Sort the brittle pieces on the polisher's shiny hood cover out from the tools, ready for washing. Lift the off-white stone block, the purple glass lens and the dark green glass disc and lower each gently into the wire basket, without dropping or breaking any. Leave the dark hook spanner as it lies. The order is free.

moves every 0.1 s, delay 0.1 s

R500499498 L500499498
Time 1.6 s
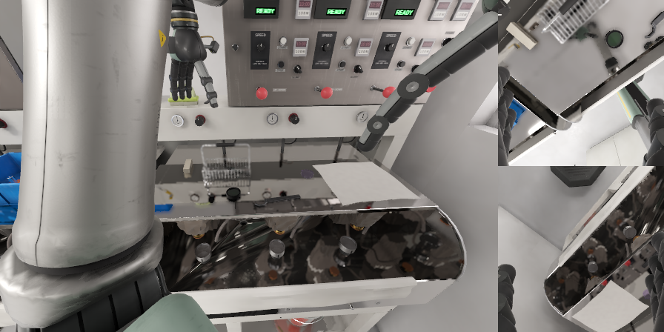C532 R546515279500600500425500566126t500425645i523574647m500574647r477574647e571475207 L465524372500600499575499433126t500576645i523426647m500426647r477426647e476477298

R500502498 L500502498
R500509498e500509502 L500509498e500510502
R500518498e500518501 L500517498e501519501
R500523498e500523502 L500522498e500523502
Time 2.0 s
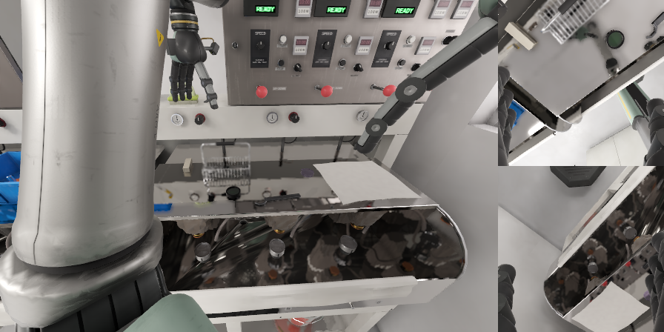C532 R546516279500600500425500566126t500425645i523574647m500574647r477574647e571475207 L465524372500600499575499433126t500576645i523426647m500426647r477426647e475477299

R501524498e499521502 L501523498e498522503
R500524497e500521502 L501523497e498522503
R500518497e502521501 L500517497e503521500
R500509498e505518500 L499509497e508518499
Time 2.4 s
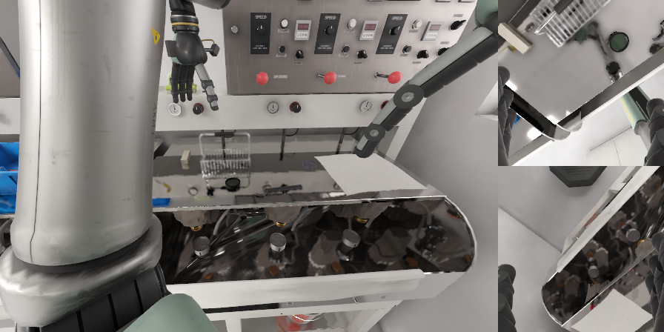C532 R546517278500600499425500566126t500425645i523574647m500574647r477574647e570474207 L465525372500600499575499433126t500576645i523426647m500426647r477426647e474476299

hold
hold
hold
hold
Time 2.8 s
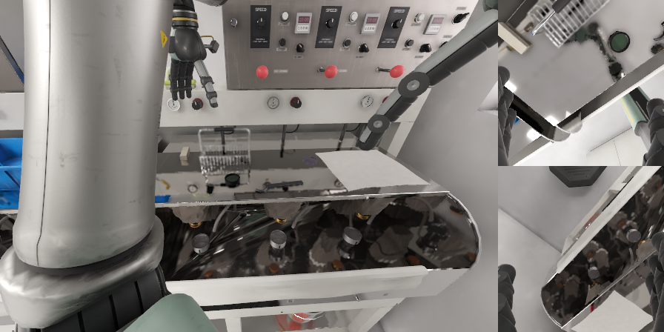C532 R546515279500600500425500566126t500425645i523574647m500574647r477574647e571475207 L465524372500600499575499433126t500576645i523426647m500426647r477426647e476477298

hold
R500500498 L494499497500500502500t500496500i500504500m500504500r500504500
L485498495500499504500t500493500i500508500m500508500r500508500
L471496492500498508500t500490500i500510500m500510500r500510500
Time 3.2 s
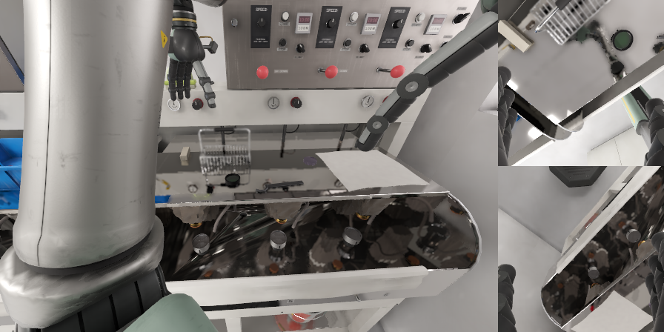C532 R546515279500600499425500566126t500425645i523574647m500574647r477574647e571475207 L461524372497600499575501434124t500572645i523430647m500430647r477430647e476477298

L457495488500498511500t500489500i500510500m500510500r500510500
L443494484499496515500t500491500i500510500m500510500r500510500
L432493481498493519500t500492500i500510500m500510500r500511500
L428490477496488524500t500494500i500504500m500504500r500504500
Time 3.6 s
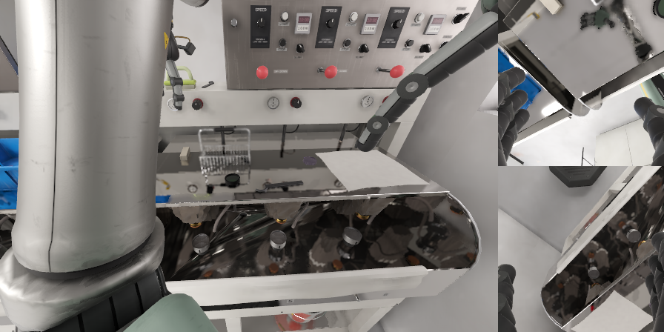C532 R546515279500600500425500566126t500425645i523574647m500574647r477574647e571475207 L437522366476597496577517439100t500561646i523443647m500443647r477443647e477477296

L431486474493483527500t500494500i500504500m500504500r500504500e530515518
L442479470490479532500t500499500i500501500m500501500
L454472465488476536500t500504499i500500499m500500499r500500499
L474465462485478536500t500501499i500502500m500502500r500502500
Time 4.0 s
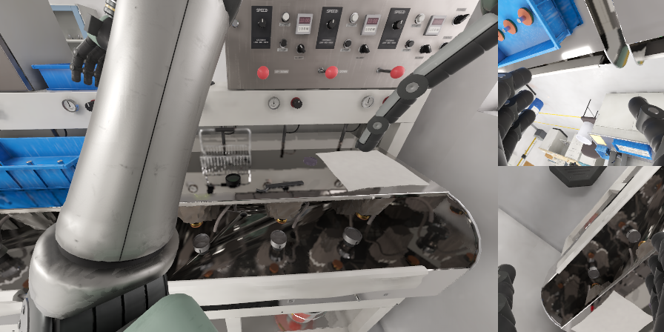C532 R547515279500600500425500566126t500425645i523574647m500574647r477574647e572475207 L410513353442576471579545458095t500558646i523446647m500446647r477446647e492488309

L491460460483480533500t500496499
L504456458482481531500t500490501i500505501m500505501r500505501
L515453455481480529500t500477500i500512500m500512500r500512500
L525449453481477527500t500499500i500501500m500501500r500500499
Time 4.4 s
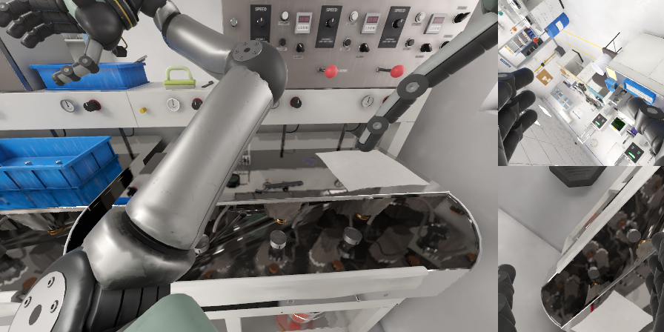C532 R546515278500600500425500566126t500425645i523574647m500574647r477574647e571475206 L409494334430534437564568465082t500550646i523451647m500451647r477451647e504513327

L533448456481472526500t500504499r500497499
L536450463481468526500i500494500m500494500r500494500
L535457474484466525500
L531466482488466522500
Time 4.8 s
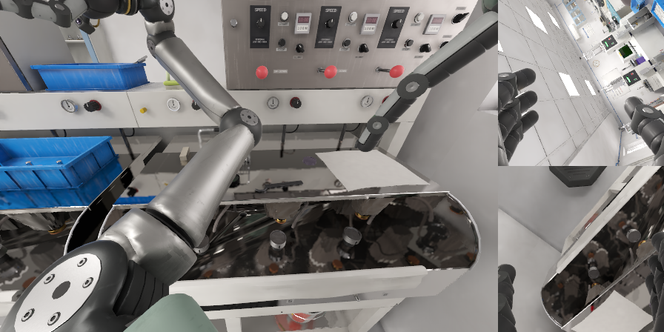C532 R546515278500600500425500566126t500425645i523574647m500574647r477574647e571475206 L422474319455497411553579470086t500553645i523449647m500449647r477449646e495536343

L528472487489465522500
L525479492491466521500
L523486497492467520500
L520492502493466519500
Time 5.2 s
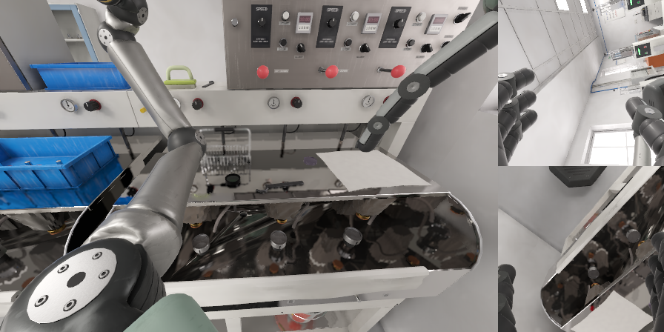C532 R546515278500600500425500566126t500425645i523574647m500574647r477574647e572475206 L436462314507477403539590481088t500554645i523448647m500448647r477448647e459550353

L517498507493466518500
L513506511494466516500
L510512513495466515500
L509517515496466516500
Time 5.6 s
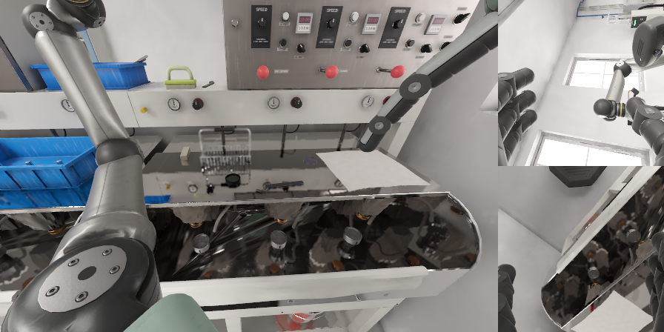C532 R547515278500600499425500566126t500425645i523574647m500574647r477574647e572475206 L445463320563477426521597488088t500554645i523448647m500448647r477448647e411554338

L509521516498467517500
L507525518499467518500e444470432
L504531521501468518500e453473428
L501537524503468519500e461475425
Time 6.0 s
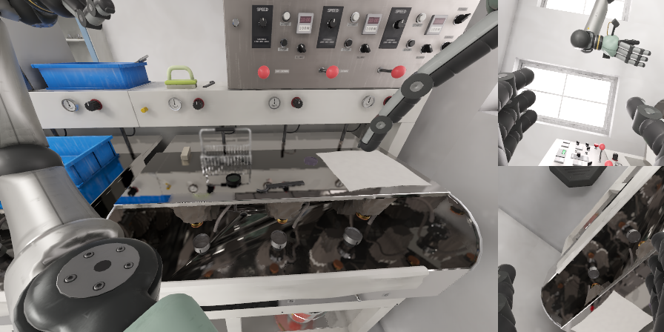C532 R547515278500600500425500566126t500425645i523574647m500574647r477574647e573475207 L449473330591492460504599491088t500554645i523448647m500448647r477448647e392546319

L497544528505469522500e471472423
L494553533507468525500
L490559535509470528500
L488563536511474530500
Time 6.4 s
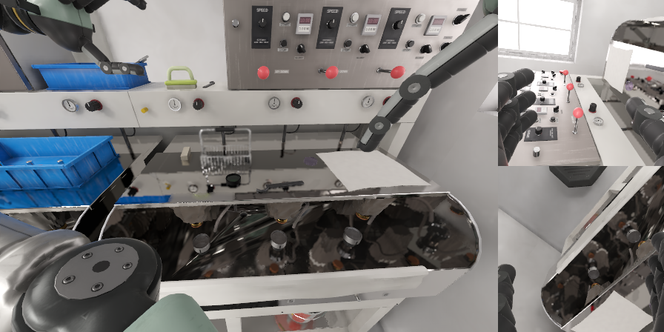C532 R547515279500600499425500566126t500425645i523574647m500574647r477574647e573475207 L448498348595530511470595494088t500554645i523448647m500448647r477448647e379532282

L487564536512479532500e506471466
L486564536511484533500e508474479
L484565536510487534500e508480493
L484565535510490535500e506488505
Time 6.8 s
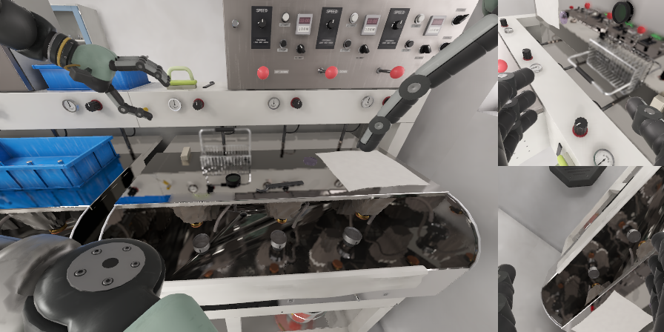C532 R547515279500600500425500566126t500425645i523574647m500574647r477574647e572475207 L440528366565565540431572496088t500554645i523448647m500448647r477448647e381522272

L483564535510492535500
L484562533510495534500
L486556529509497530500
L490545523507498524500
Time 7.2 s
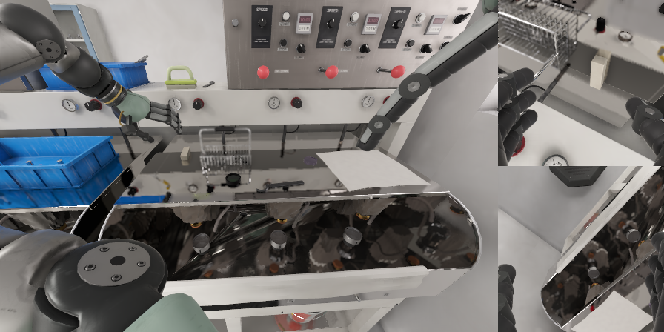C532 R547515279500600500425500566126t500425645i523574647m500574647r477574647e572475207 L432555381525580554405532497088t500554645i523448647m500448647r477448647e383517277

L494531515505499517500
L497519509504500511500
L499508504502500506500
L500502500501500502500
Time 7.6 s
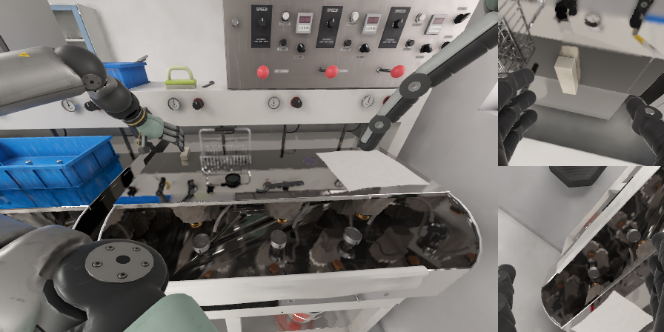C532 R547515279500600500425500566126t500425645i523574647m500574647r477574647e572475207 L430565386511580559401515498088t500554645i523448647m500448647r477448647e385516280

hold
hold
hold
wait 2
L501498497
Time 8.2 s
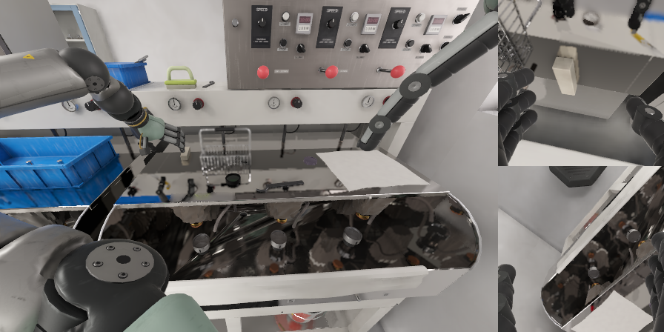C532 R547515279500600500425500566126t500425645i523574647m500574647r477574647e572475207 L430565387510580559401514498088t500554645i523448647m500448647r477448647e385516281

hold
hold
hold
L500499499
L500500502501500500500
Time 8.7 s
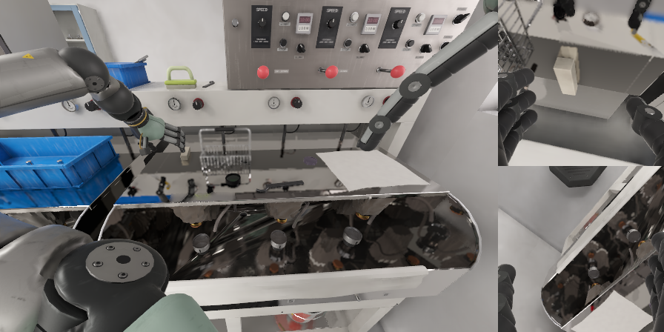C532 R547515279500600500425500566126t500425645i523574647m500574647r477574647e572475207 L430565386510580559401514498088t500554645i523448647m500448647r477448647e385516281

L500502507502500501500
L499506515503500501500
L499509523505500500500
L499512530507500500500
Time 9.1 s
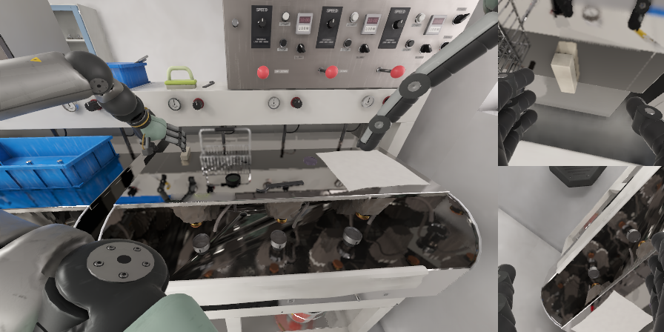C532 R547515279500600500425500566126t500425645i523574647m500574647r477574647e572475207 L430567392510578562401514498088t500554645i523448647m500448647r477448647e385518286

L499513533507500501500
L498514533507499501500
L499513529506500500500
L501510521504500500500
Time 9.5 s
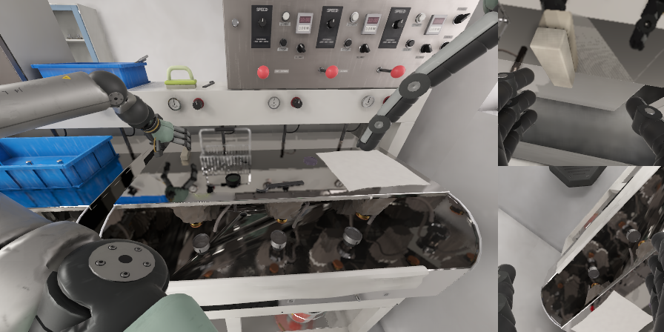C532 R547515279500600500425500566126t500425645i523574647m500574647r477574647e572475207 L430573407509572569401514499088t500554645i523448647m500448647r477448647e385523294

L500509514
L496506508
L490503504501501500500
L486500501
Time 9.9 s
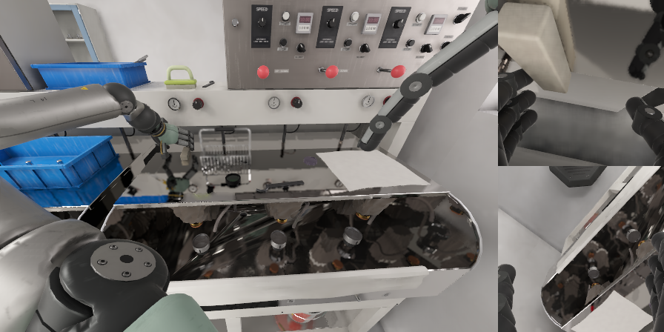C532 R547515278500600500425500566126t500425645i523574647m500574647r477574647e572475206 L429577413510570570401514500088t500554645i523448647m500448647r477448647e385525297

L484499498500501500500
L484498497500501500500
L484498496
L485498495500501500500
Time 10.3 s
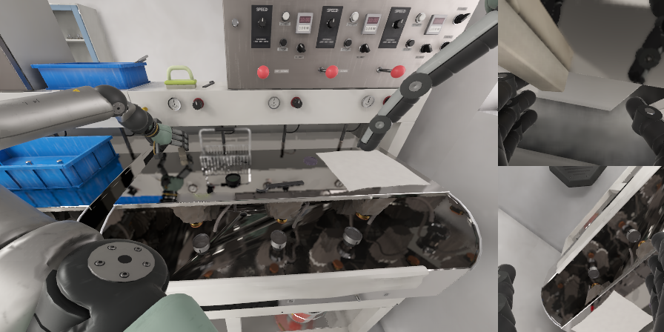C532 R547515279500600500425500566126t500425645i523574647m500574647r477574647e572475207 L422577414511570570401514501088t500554645i523448647m500448647r477448647e384525294

L486498494501502500500
L486498492501502500500
L487498491
L490496492500501500500
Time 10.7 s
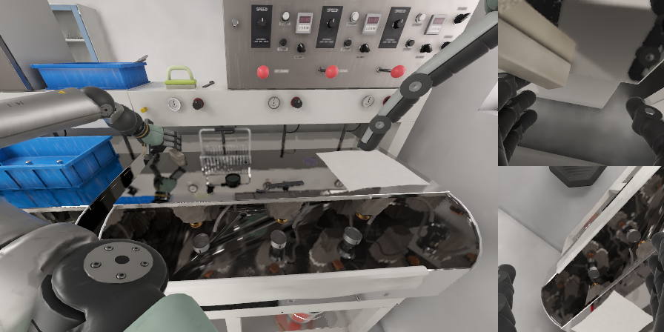C532 R547515279500600499425500566126t500425645i523574647m500574647r477574647e572475207 L416577411513570571401514504088t500554645i523448647m500448647r477448647e383524289

L494493494
L500488496500501500500
L504484495500502500500
L507485486499506499500
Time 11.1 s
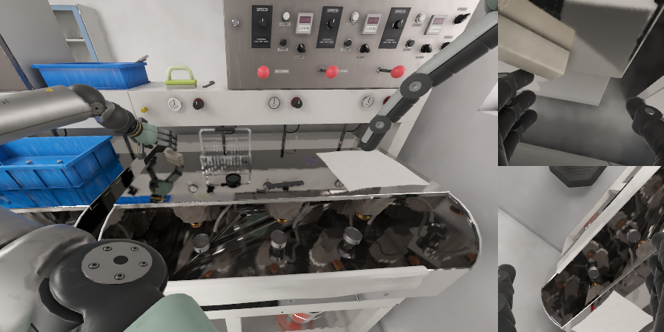C532 R547515279500600500425500566126t500425645i523574647m500574647r477574647e573475207 L414574410513570570401514505088t500554645i523448647m500448647r477448647e383524287

L508487476499511497500
L509489469499515496500
L509489467499516497500
L508491469499515497500
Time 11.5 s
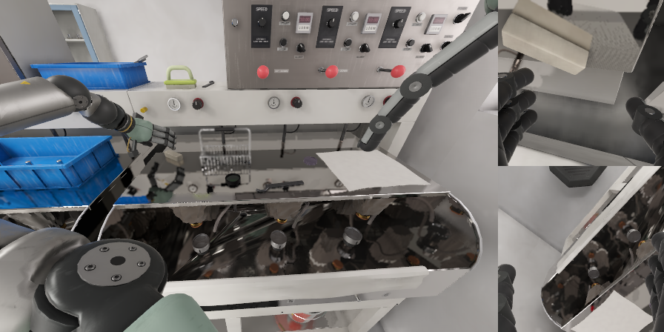C532 R547515279500600499425500566126t500425645i523574647m500574647r477574647e572475207 L418569399528570566404517522088t500554645i523448647m500448647r477448647e381523277

L508492473498513497500
L507494482498509498500
L505496488499506499500
hold
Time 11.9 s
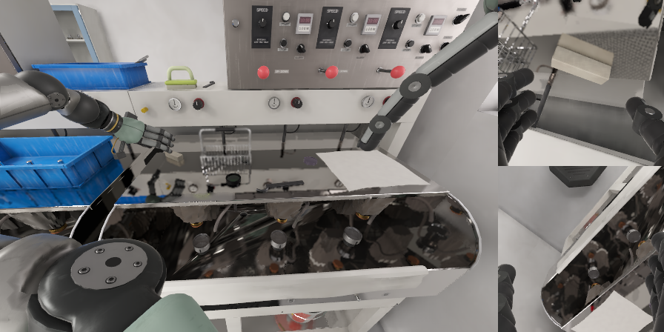C532 R547515279500600500425500566126t500425645i523574647m500574647r477574647e573475207 L421566390539570559409520536088t500554645i523448647m500448647r477448647e380524272

hold
hold
hold
L501501500
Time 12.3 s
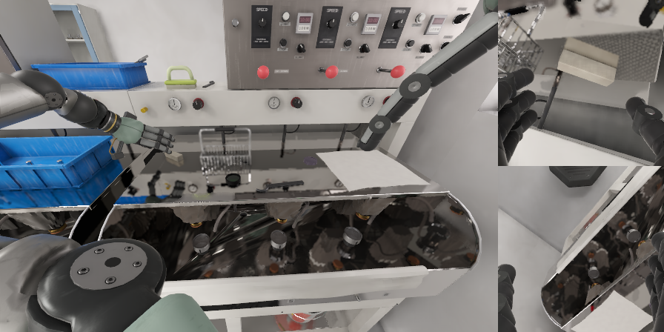C532 R547515279500600499425500566126t500425645i523574647m500574647r477574647e572475207 L421566389541570558410521539088t500554645i523448647m500448647r477448647e380524271

L502503504500501500500
L504507509500502500500
L506511514500502500500
L506514515500502500500
